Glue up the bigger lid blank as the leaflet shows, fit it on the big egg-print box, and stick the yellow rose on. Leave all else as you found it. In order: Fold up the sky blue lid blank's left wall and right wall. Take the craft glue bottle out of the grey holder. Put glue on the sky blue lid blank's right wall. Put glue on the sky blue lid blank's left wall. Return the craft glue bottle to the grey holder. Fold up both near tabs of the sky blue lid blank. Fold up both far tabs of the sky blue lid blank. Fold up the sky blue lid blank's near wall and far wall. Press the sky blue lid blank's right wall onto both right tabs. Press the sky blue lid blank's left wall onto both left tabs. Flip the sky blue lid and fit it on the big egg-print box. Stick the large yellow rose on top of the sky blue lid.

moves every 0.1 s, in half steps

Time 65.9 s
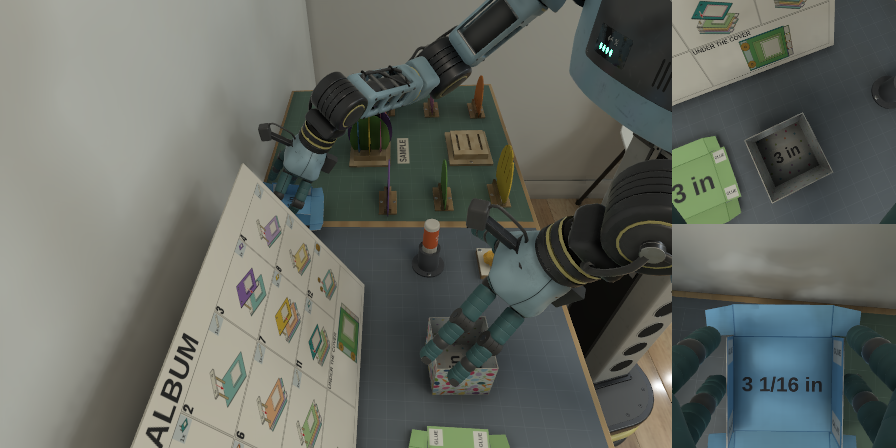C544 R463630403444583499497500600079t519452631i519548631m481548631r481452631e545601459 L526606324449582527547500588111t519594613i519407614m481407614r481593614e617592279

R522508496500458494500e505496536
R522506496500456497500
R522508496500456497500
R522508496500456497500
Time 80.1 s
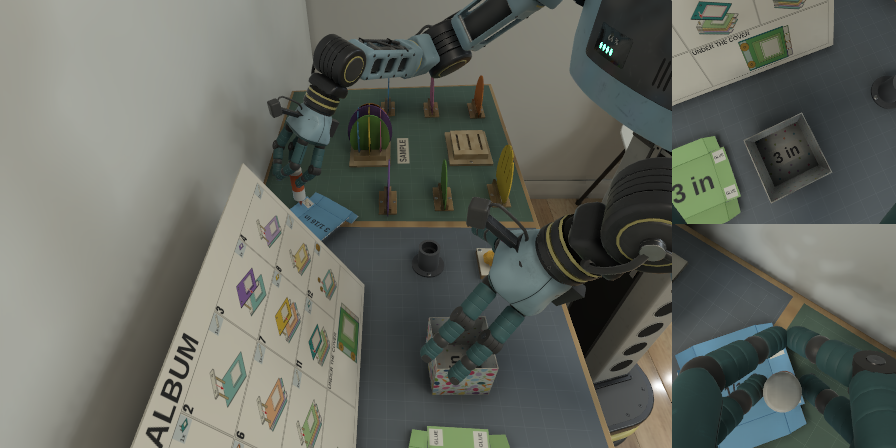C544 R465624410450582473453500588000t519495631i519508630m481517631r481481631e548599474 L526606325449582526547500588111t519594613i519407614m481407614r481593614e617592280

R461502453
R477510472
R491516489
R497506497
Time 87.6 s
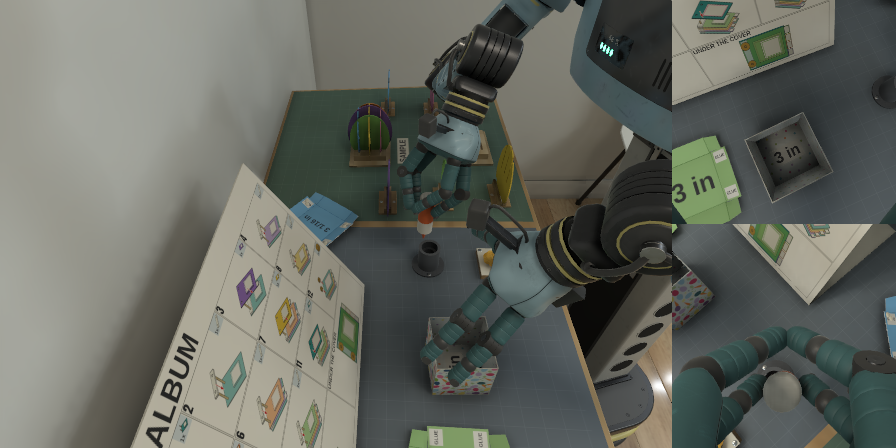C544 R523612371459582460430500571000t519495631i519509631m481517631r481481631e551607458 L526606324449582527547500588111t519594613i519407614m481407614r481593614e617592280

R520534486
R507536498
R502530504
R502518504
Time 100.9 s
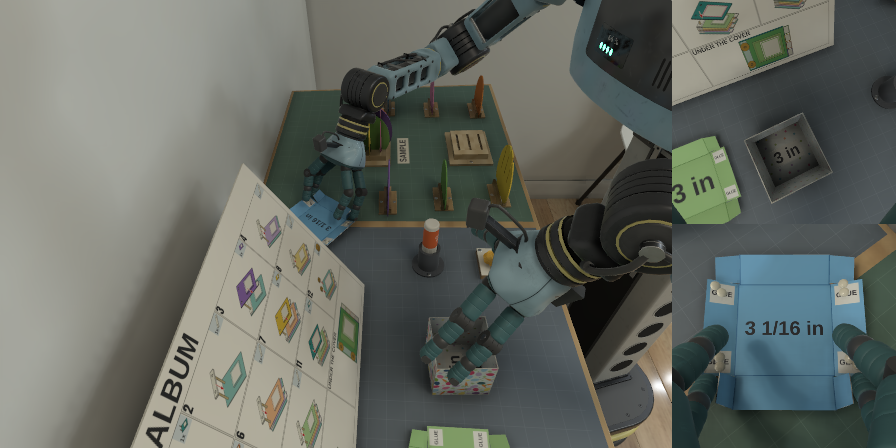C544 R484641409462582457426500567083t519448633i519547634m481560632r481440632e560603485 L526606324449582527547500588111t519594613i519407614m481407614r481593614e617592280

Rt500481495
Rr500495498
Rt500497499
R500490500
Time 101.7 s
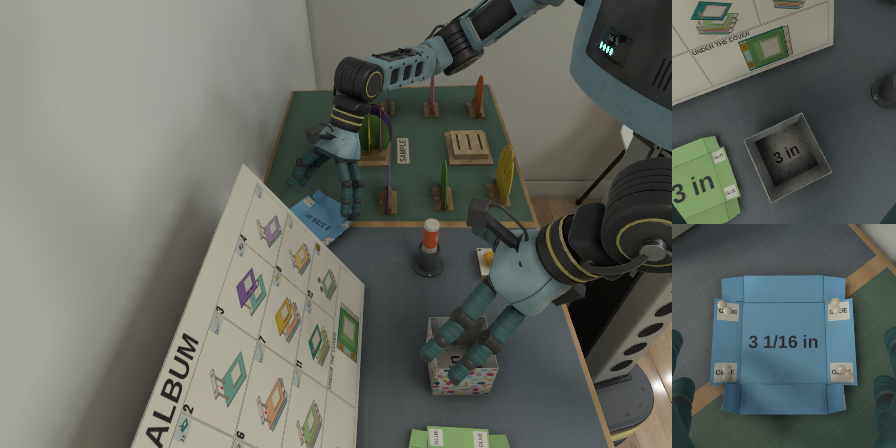C544 R480635406464585460426501567112t519429628i519571629m481571629r481429628e554602480 L526606325449582526547501588111t519594613i519407614m481407614r481593614e617592280

R425492416531500474500
R429496417529500475500
R441496430526500480500
R460496449519500485500
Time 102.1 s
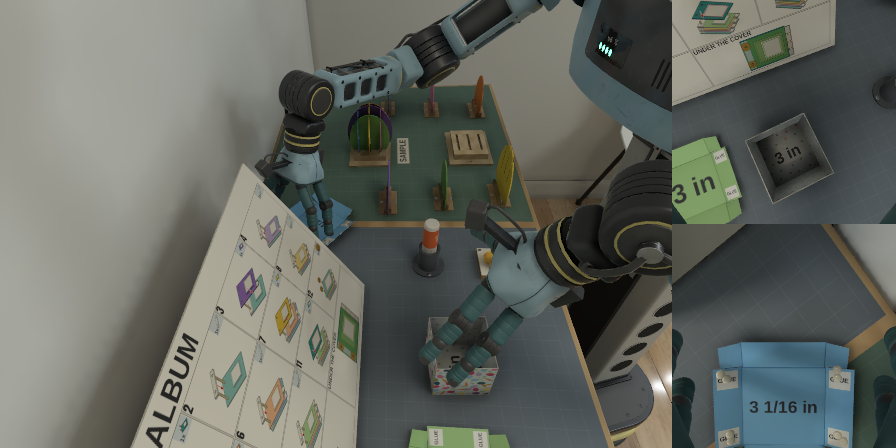C544 R467635392479595476426501567112t519429628i519571629m481571629r481429628e537593454 L526606324449582526547500588111t519594613i519407614m481407614r481593614e617592279

R478496473
hold
hold
hold
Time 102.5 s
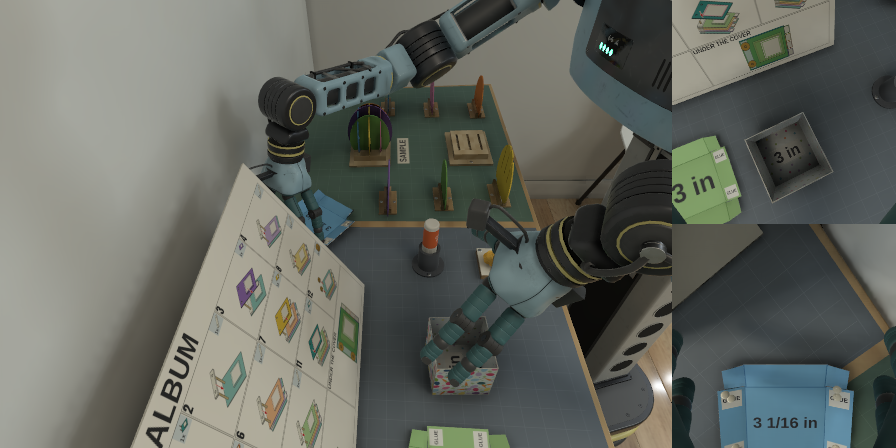C544 R465634388483597481426500567112t519429628i519571629m481571629r481429628e534588447 L526606324449582527547500588111t519594613i519407614m481407614r481593614e617592279

hold
R503516505
R506532508
R506544508
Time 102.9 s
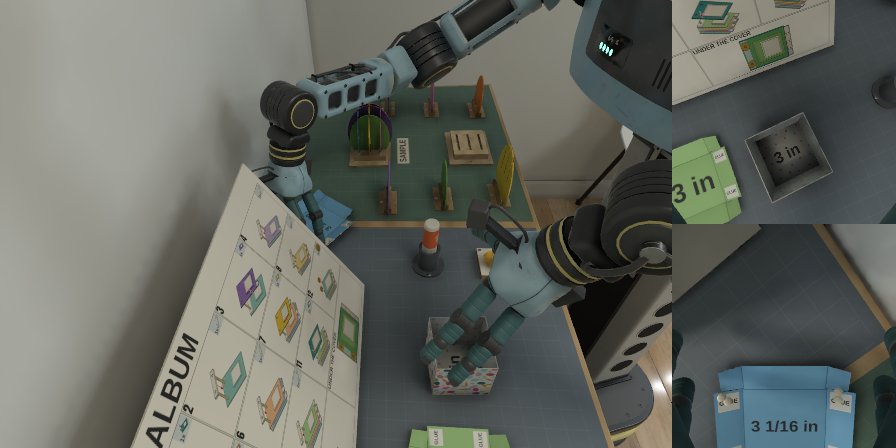C544 R465637389483597481426500567112t519429628i519571629m481571629r481429628e534589447 L526606324449582527547500588111t519594613i519407614m481407614r481593614e617592279

R503548505
R502540504
R502526501
R503514503
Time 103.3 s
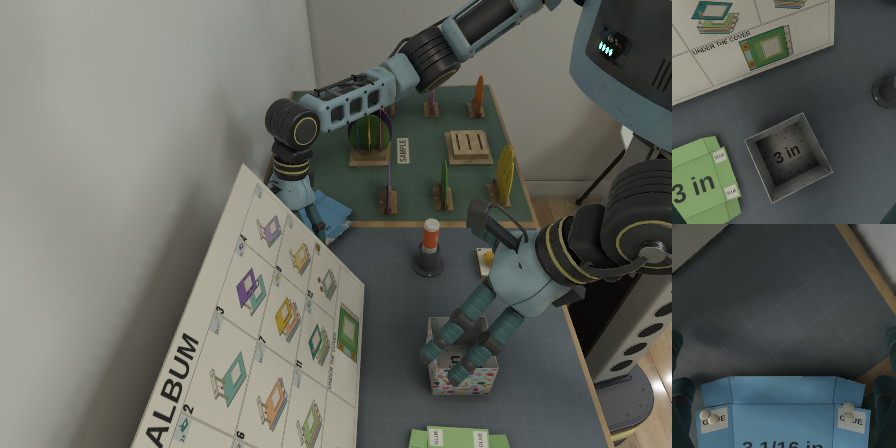C544 R465644389483597480426500567112t519429628i519571629m481571629r481429628e536591447 L526606324449582527547500588111t519594613i519407614m481407614r481593614e617592279

R503510503
hold
hold
R502502501m500500499
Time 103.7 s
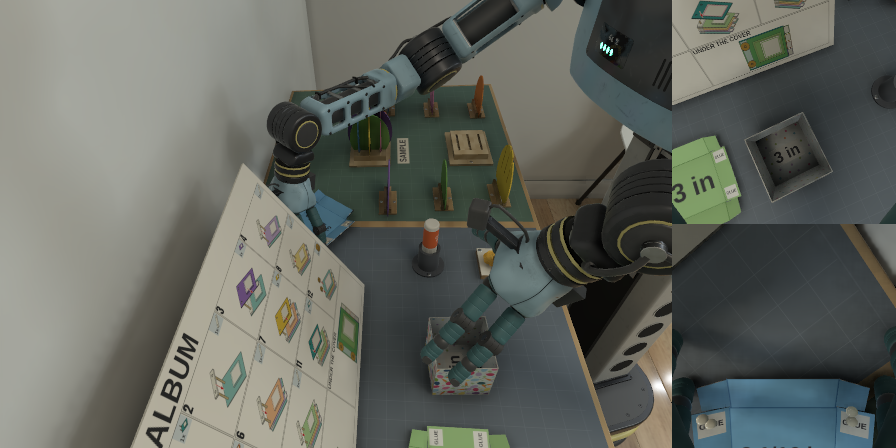C544 R465646389482596481426500567112t519429628i519571629m481572628r481429628e536592447 L526606324449582527547500588111t519594613i519407614m481407614r481593614e617592279

hold
hold
R505500504t500506503i500493502m500493503r500506503
R508500507t500512502i500487502m500489503r500512503
Rt500512502i500488502r500512503
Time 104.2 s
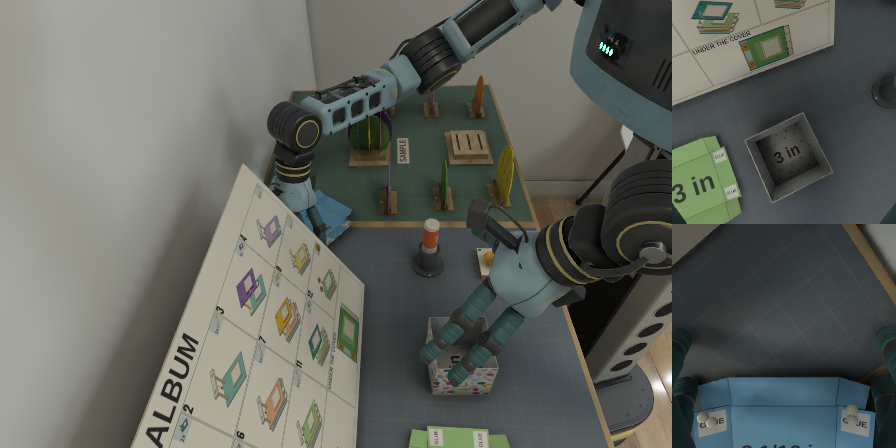C544 R465645389482596480426500567112t519434630i519566630m481569629r481431629e536592447 L526606324449582527547500588111t519594613i519407614m481407614r481593614e617592279

R503500505t500512500i500487501
R502500504t500513500i500487500m500495502r500505502
Rt500513500i500488500m500497502r500502502
Rt500513500i500488500r500502501
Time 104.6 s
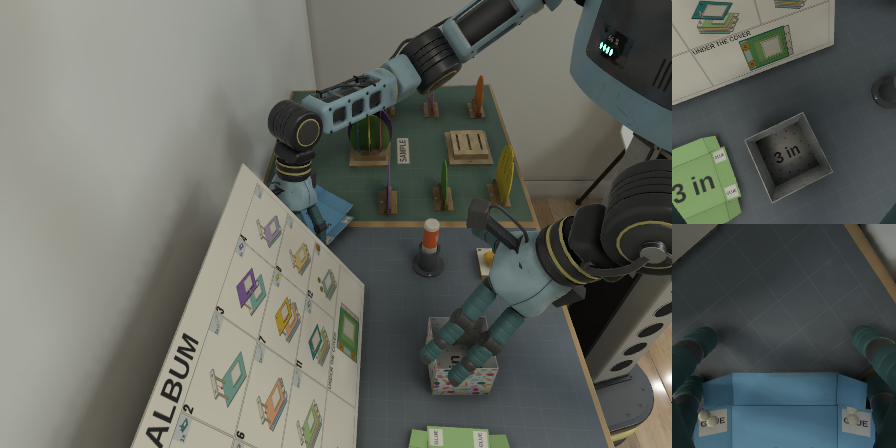C544 R466645390483597481426500567084t519451631i519550631m481565630r481435630e536592447 L526606324449582527547500588111t519594613i519407614m481407614r481593614e617592279

R500500503t500513500i500488500r500502501
R500498503t500512500i500488500
R500494503t500512500i500488500
R502492504t500512500i500488500
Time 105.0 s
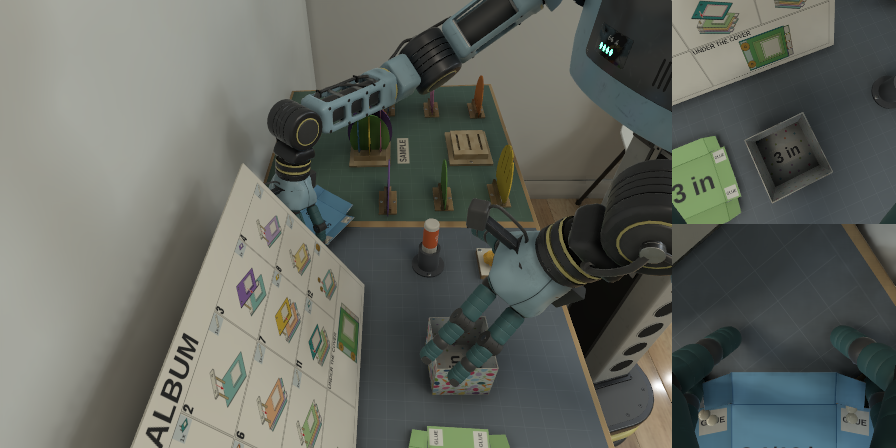C544 R466645390483597481426500567052t519467631i519536631m481564631r481436631e536592447 L526606324449582527547500588111t519594613i519407614m481407614r481593614e617592279

R503490503t500505500i500489500
R503492503500498500500t500505500i500495500
R502492501i500495500
R502494501t500503499i500497499m500494502r500507502
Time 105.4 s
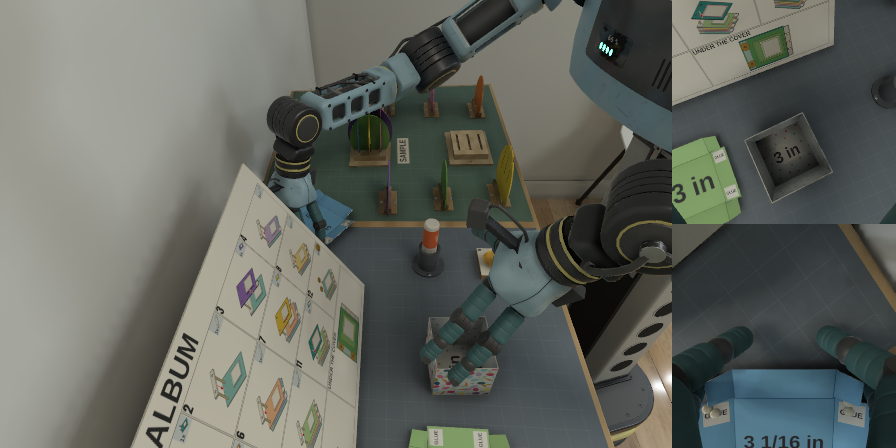C544 R466643390483597481426500567038t519473631i519528631m481563631r481437631e536592448 L526606324449582527547500588111t519594613i519407614m481407614r481593614e617592279

R502494501t500505499i500492498m500488503r500512503
Rt500505499i500492498m500488503r500512503
Rt500505499i500492498m500489502r500511502
Rt500504499i500494499m500492500r500508500
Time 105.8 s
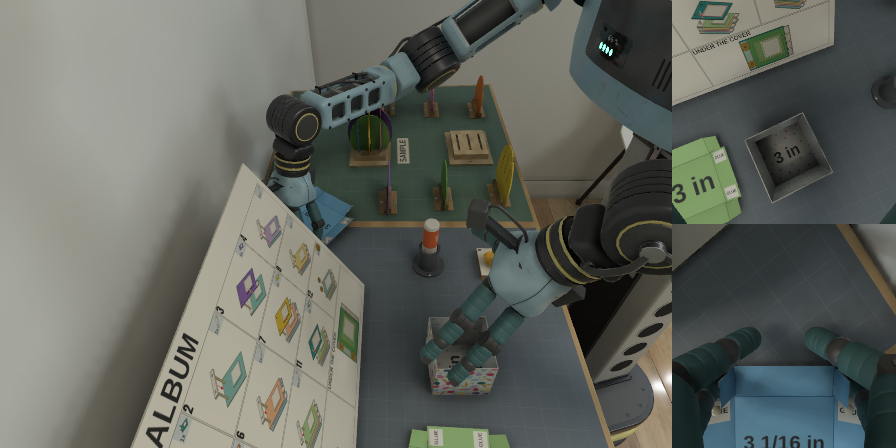C544 R466643390483597481426500567025t519479630i519520629m481552634r481449634e536592448 L526606324449582527547500588111t519594613i519407614m481407614r481593614e617592279

R502500501m500494500r500506500
Ri500496500m500495500r500505500
Rt500494502i500508503m500504498r500496498
R502500501m500497498r500504498
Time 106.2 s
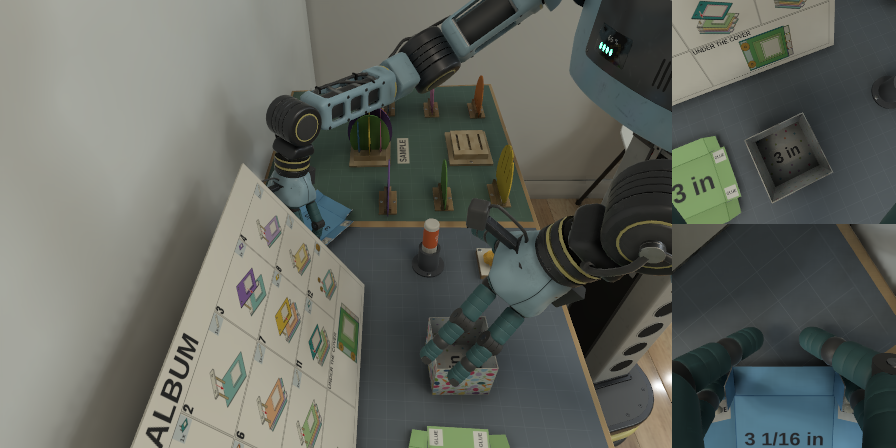C544 R466643390483597481426500567025t519478630i519520630m481549633r481451633e536592448 L526606324449582527547500588111t519594613i519407614m481407614r481593614e617592279

Ri500508502
Ri500504500m500493498r500507498
R503500503m500491499r500509499
Rm500490500r500511500
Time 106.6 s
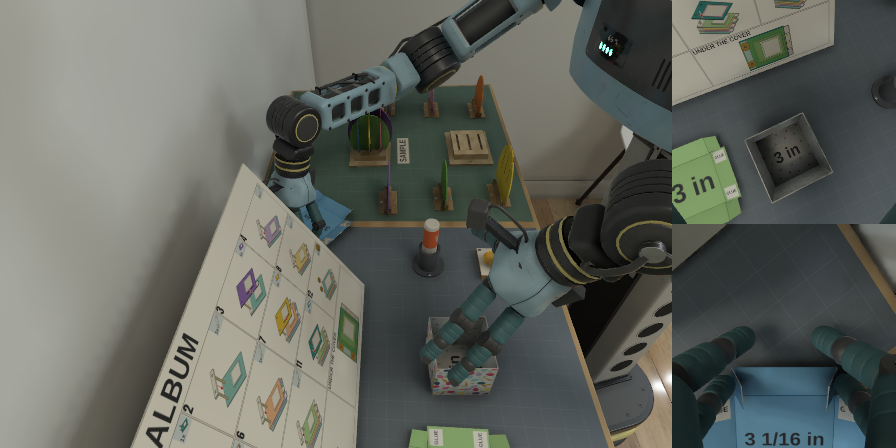C544 R466643390483597480426500567035t519474631i519525631m481542631r481459631e536592448 L526606324449582527547500588111t519594613i519407614m481407614r481593614e617592279

Rt500501500i500498500m500499500r500501500
R502496501t500505499i500492499m500496500r500504500
R502494501t500506499i500491498m500496500r500504500
R502494501i500493498m500493499r500507499
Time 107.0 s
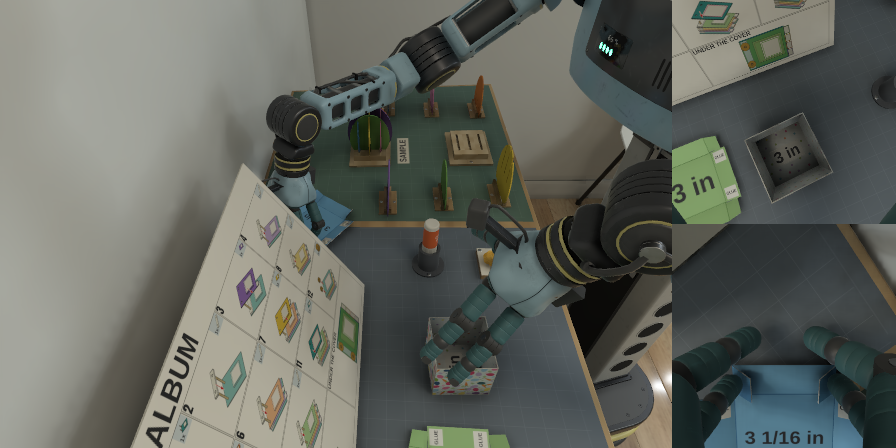C544 R466643390483597481426500567024t519479630i519519630m481538631r481463631e536592448 L526606324449582527547500588111t519594613i519407614m481407614r481593614e617592279

Rt500502499m500493499r500507499
Rm500494499r500506499
Rt500494501i500509502m500491500r500508500
Ri500509502
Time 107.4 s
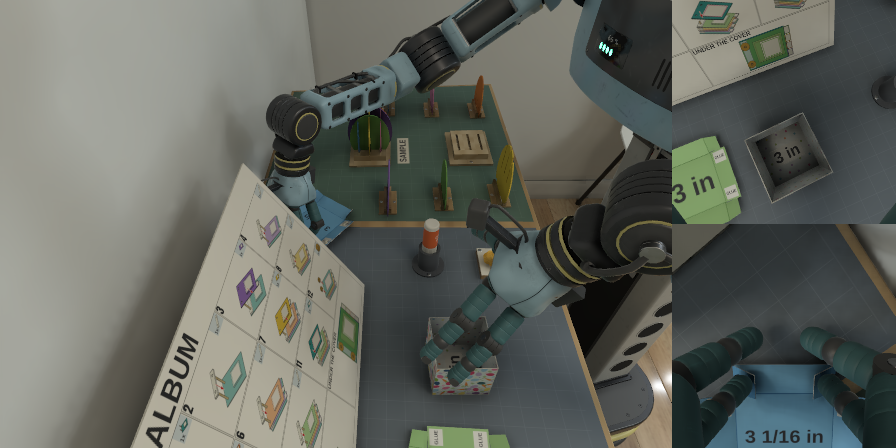C544 R466643390483597481426500567026t519478630i519520630m481530631r481471630e536592448 L526606324449582527547500588111t519594613i519407614m481407614r481593614e617592279

hold
hold
hold
hold
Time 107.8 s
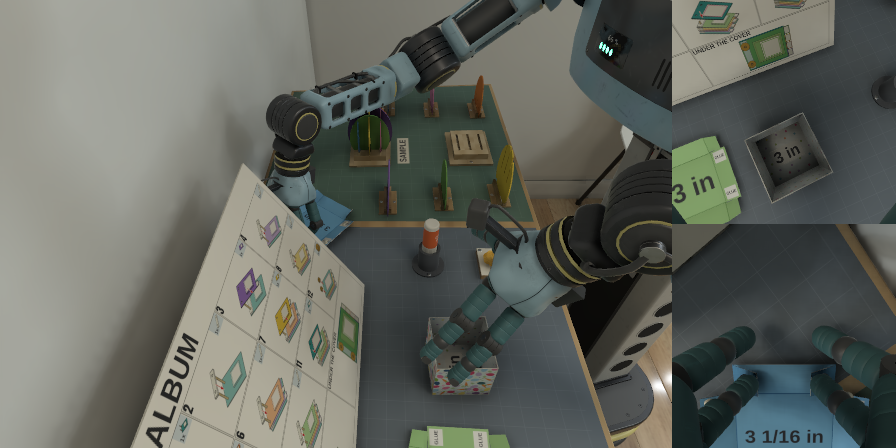C544 R466643390483597481426500567035t519474631i519526631m481526631r481474631e536592448 L526606324449582527547500588111t519594613i519407614m481407614r481593614e617592279

hold
Rt500504500i500497500m500497500r500503500
Rt500505500i500495500m500496500r500504500
Rt500505500m500496500
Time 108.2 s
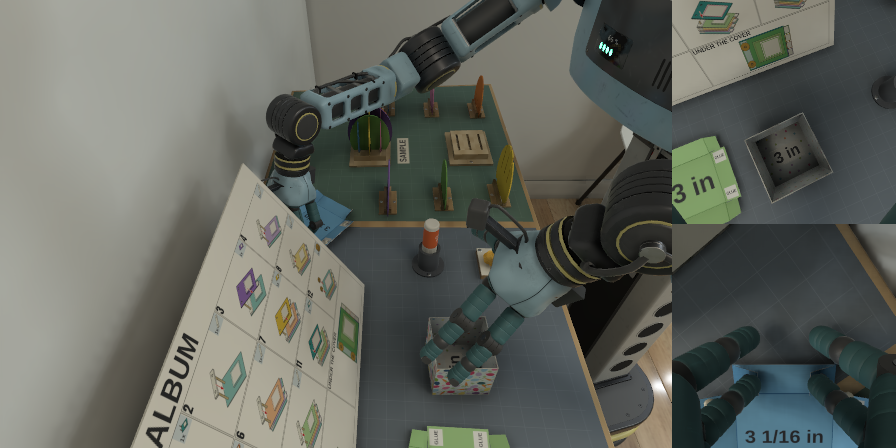C544 R466643390483597481426500567030t519477631i519524631m481524631r481476631e536592448 L526606324449582527547500588111t519594613i519407614m481407614r481593614e617592279

Rt500505500i500495500m500496500r500504500
Rt500504500i500495500m500496500r500504500
Rm500496500r500504500
Rt500501500i500499500m500499500r500500501
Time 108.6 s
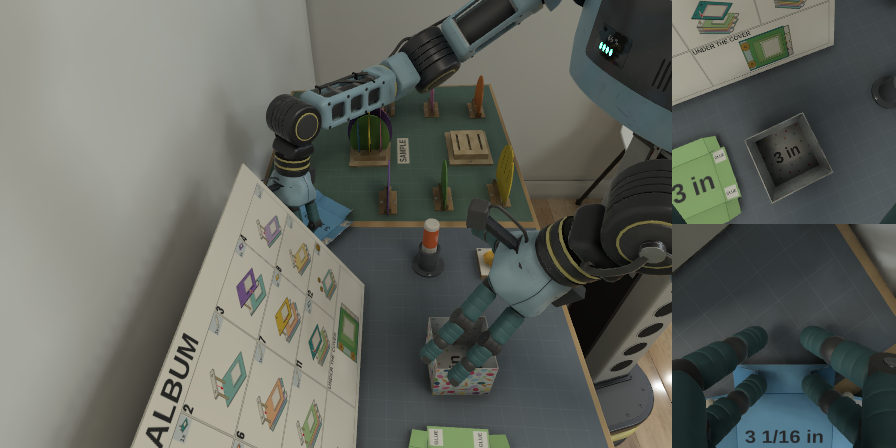C544 R466643390483597481426500567019t519482631i519518631m481520631r481480631e536592448 L526606324449582527547500588111t519594613i519407614m481407614r481593614e617592279

Rt500504499i500495499m500495499r500505499
Rt500501500i500499500m500499500r500501500
Rt500504498i500494498m500494498r500506498
Rt500498501i500501501m500500501r500500501
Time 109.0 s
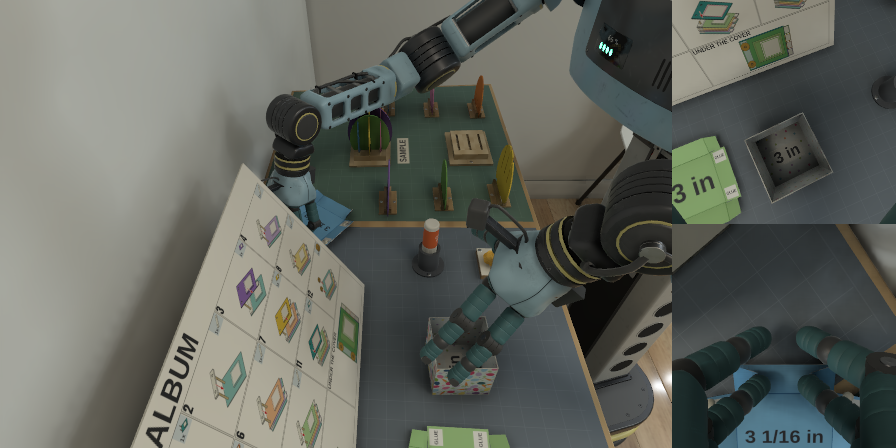C544 R466643390483597481426500567015t519485631i519516631m481517630r481483630e536592448 L526606324449582527547500588111t519594613i519407614m481407614r481593614e617592279

Rm500500501r500500501
Rt500497501i500503501
Rt500499500
hold
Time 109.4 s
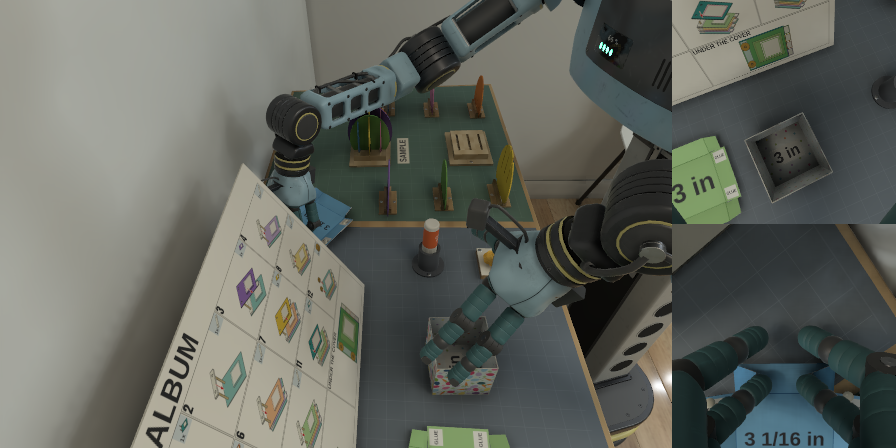C544 R466643390483597481426500567018t519483631i519517631m481516631r481484631e536592448 L526606324449582527547500588111t519594613i519407614m481407614r481593614e617592279

hold
R503490503m500502500
R503482503r500498500
R502474501m500501500r500499500
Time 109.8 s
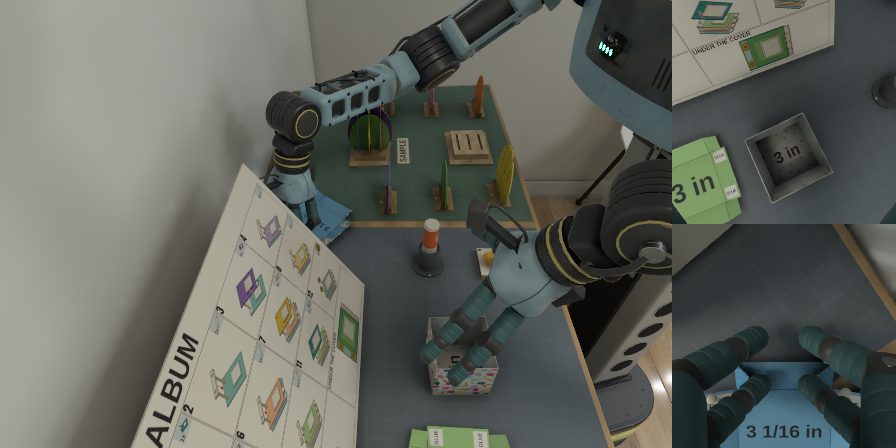C544 R466641390483597481426500567018t519483631i519517631m481518631r481483631e536591448 L526606324449582527547500588111t519594613i519407614m481407614r481593614e617592279

R502472501
R502472501
R502476501
hold
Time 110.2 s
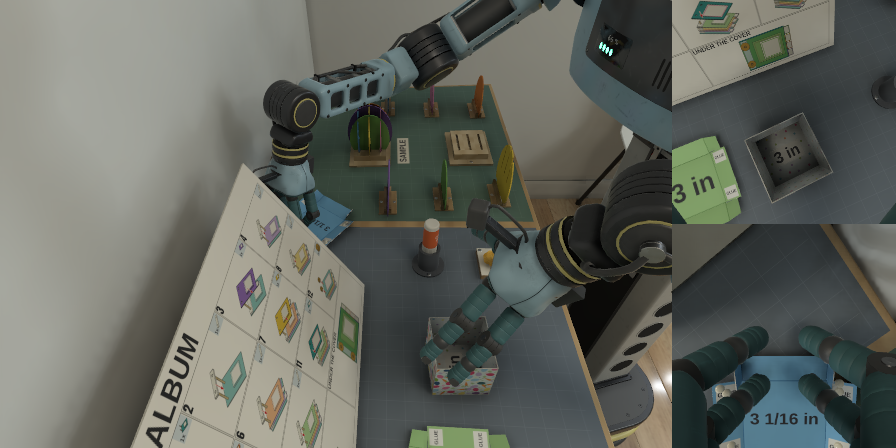C544 R466637390483597481426500567018t519483631i519517631m481518631r481482631e535590449 L526606324449582527547500588111t519594613i519407614m481407614r481593614e617592279

hold
hold
hold
R509498511497500503500t500489500i500511500m500510500r500490500e503504521
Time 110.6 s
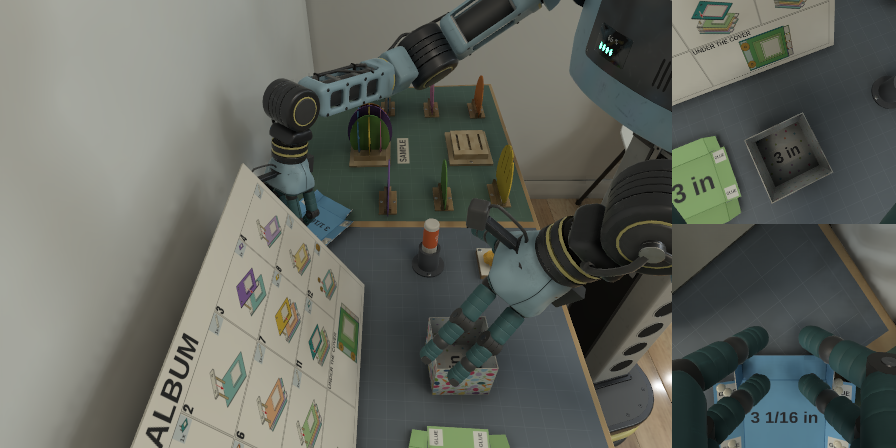C544 R466636390483597480426500567019t519483631i519517631m481518631r481482631e535590449 L526606324449582527547500588111t519594613i519407614m481407614r481593614e617592279

R518496519493500505500t500477500i500523500m500522500r500478500
R525494529491500508500t500467500i500533500m500533500r500467500
R531494535488500511500t500463500i500539500m500539500r500461500
R535494542487500512500t500475500i500530499m500530499r500470499
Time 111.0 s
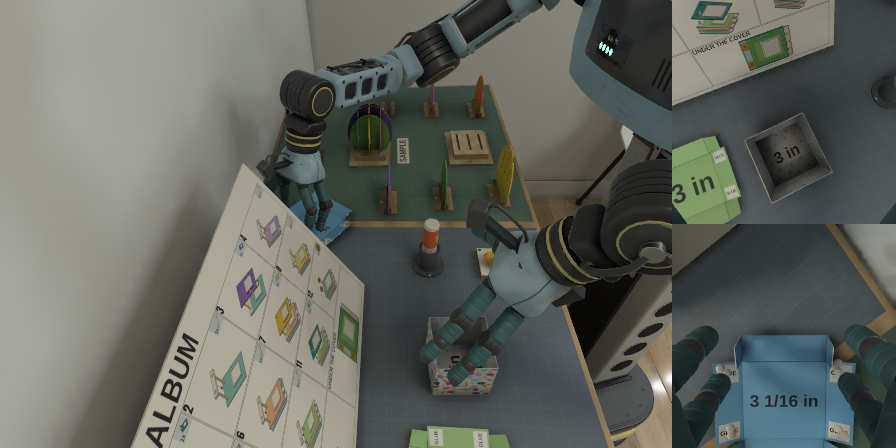C544 R470635395477594475426500567092t519445632i519552633m481552632r481448633e538594458 L526606324449582527547500588111t519594613i519407614m481407614r481593614e617592280

R540494543487500512500t500484499
R540492545484500512500t500494499m500508499
R543492545484500512500
R540492543484500512500
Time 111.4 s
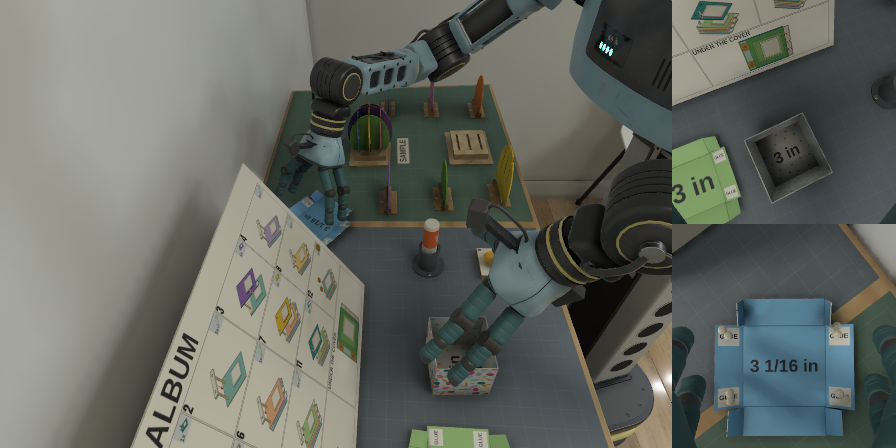C544 R477634402469589466426500567112t519435631i519564631m481565631r481436631e547600472 L526606324449582527547500588111t519594613i519407614m481407614r481593614e617592280

R537494540487500512500r500499500
R531494535488500511500
R529496531489500509500
R525496527492500506500
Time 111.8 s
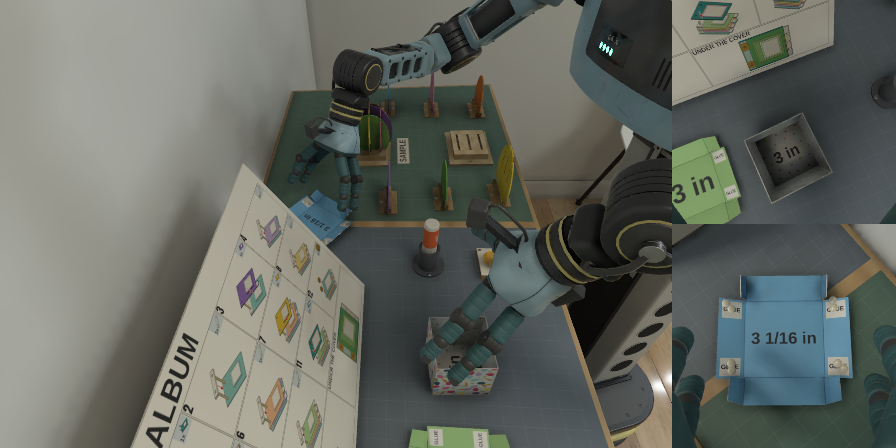C544 R482633409463584459426500567112t519435631i519565631m481565631r481435631e555601483 L526606324449582527547500588111t519594613i519407614m481407614r481593614e617592280

R520496523493500505500
R514498515495500503500
hold
hold
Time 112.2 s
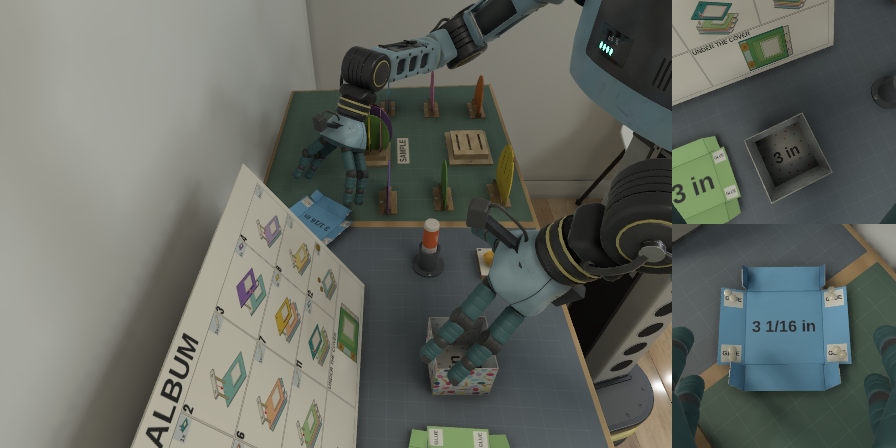C544 R484632411462582457426500567112t519435631i519565631m481565631r481435631e560601487 L526606324449582527547500588111t519594613i519407614m481407614r481593614e617592280

hold
R500508500
R498520499
R500530497500498500500
R500534497
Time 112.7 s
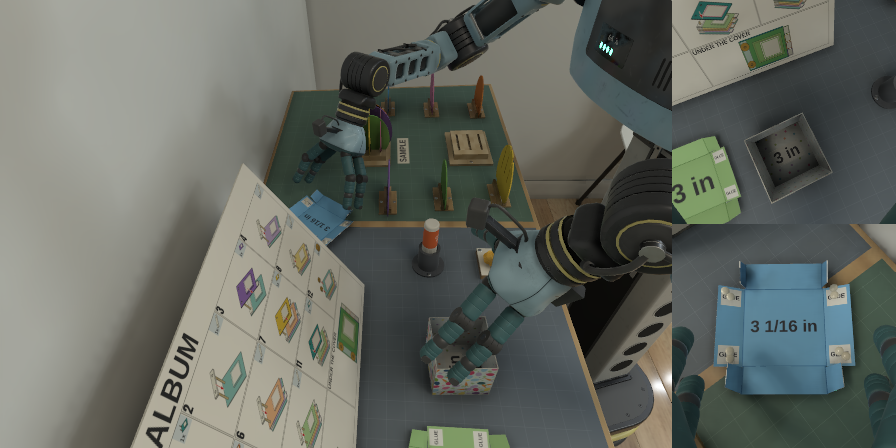C544 R484635410462582457426501567112t519435631i519565631m481565631r481435631e560602486 L526606324449582527547500588111t519594613i519407614m481407614r481593614e617592280

R498532499
R498526499
R500516500
hold
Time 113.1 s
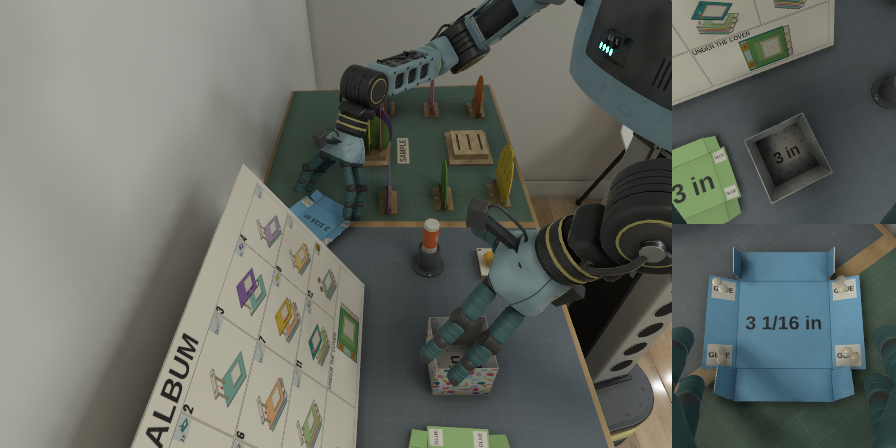C544 R484640410462582457425501566112t519435631i519565631m481565631r481435631e561603485 L526606324449582527547500588111t519594613i519407614m481407614r481593614e617592280

hold
hold
Rt500506500i500494500m500494500r500506500
Rt500512500i500488500m500488500r500512500
Rt500512500i500488500r500512500
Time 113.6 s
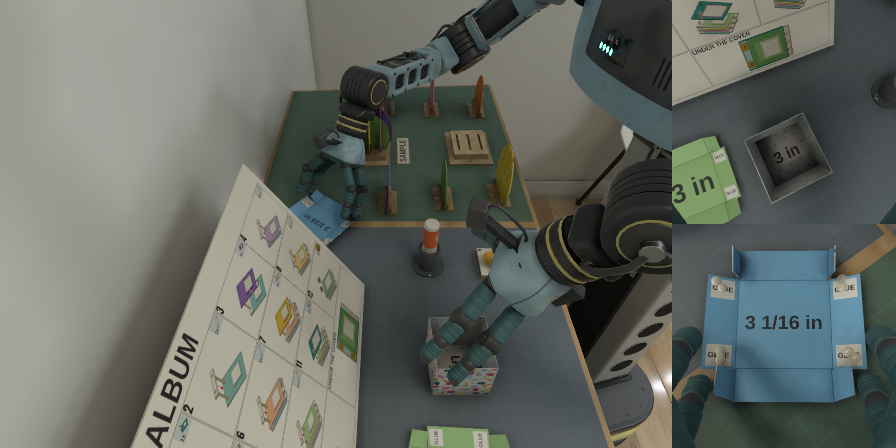C544 R484641410462582457425501566098t519443631i519557631m481558632r481442631e561603485 L526606324449582527547500588111t519594613i519407614m481407614r481593614e617592280

Rt500511500i500489500m500489500r500511500
Rt500511500i500489500m500489500r500511500
Rt500511500i500489500m500489500r500511500
Rt500511500i500489500m500489500r500511500
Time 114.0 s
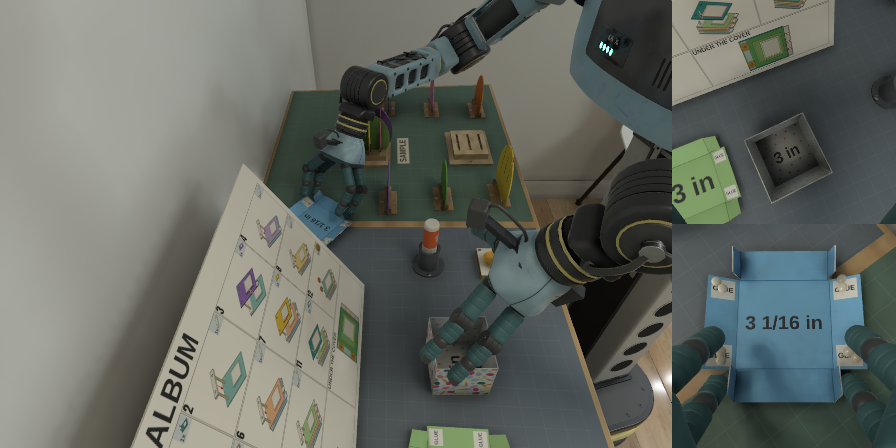C544 R484641410462582457425501566072t519456631i519545631m481546632r481454631e561603485 L526606324449582527547500588111t519594613i519407614m481407614r481593614e617592280

Rt500511500i500489500m500489500r500511500
Rt500511500i500489500m500489500r500511500
R503498500t500512500i500488500m500489500r500512500
Rt500505500i500488500m500489500r500512500
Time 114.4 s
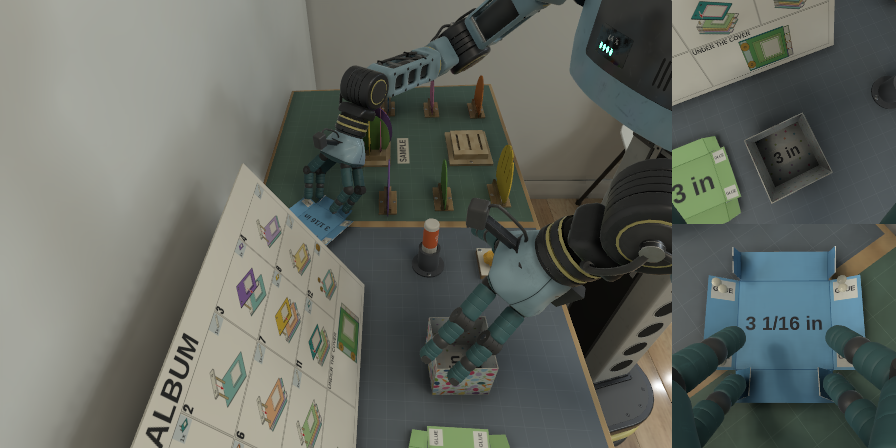C544 R484641410462582457425501567046t519470631i519533631m481534632r481466631e561603485 L526606324449582527547500588111t519594613i519407614m481407614r481593614e617592280

Rt500506500i500495500m500494500r500505500
Ri500495500m500495500r500506500
Rt500503499i500497499m500497499r500503499
Rt500506498i500490498m500491498r500510498
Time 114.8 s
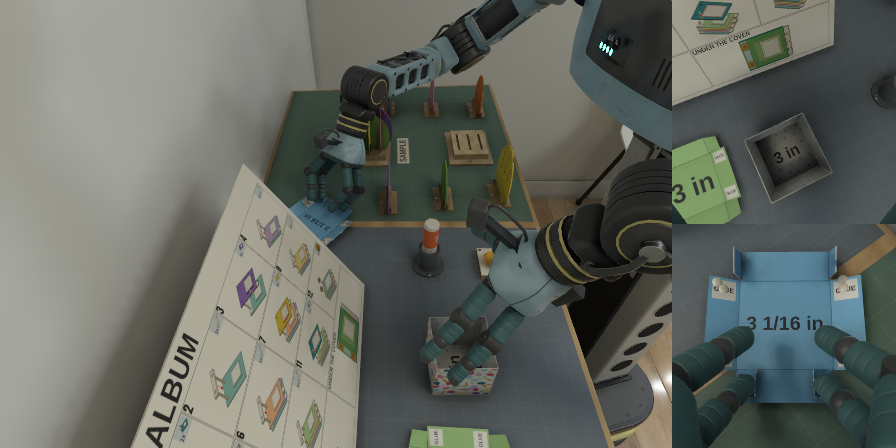C544 R484641410462582457425501567036t519474631i519527631m481529631r481473631e561603485 L526606324449582527547500588111t519594613i519407614m481407614r481593614e617592280

Rt500501500i500499500m500497500r500502500
hold
Rt500498501
hold
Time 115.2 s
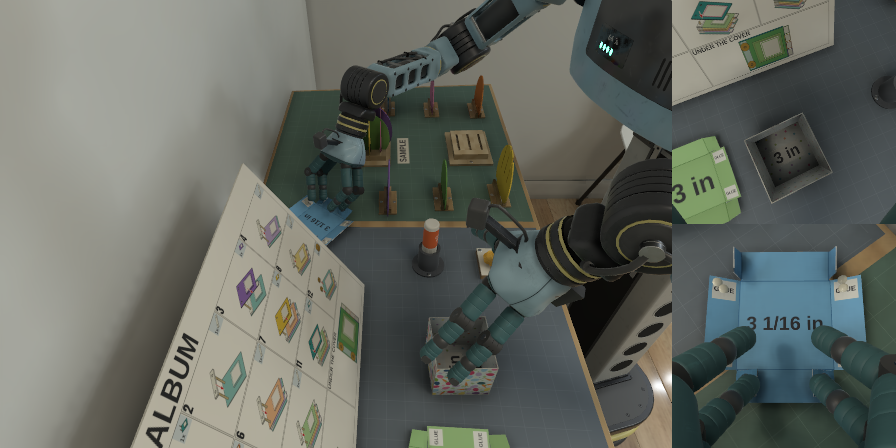C544 R484641410462582457425501566035t519475631i519526631m481526631r481475631e561603485 L526606324449582527547500588111t519594613i519407614m481407614r481593614e617592280

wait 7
R502500501
hold
hold
R502500501
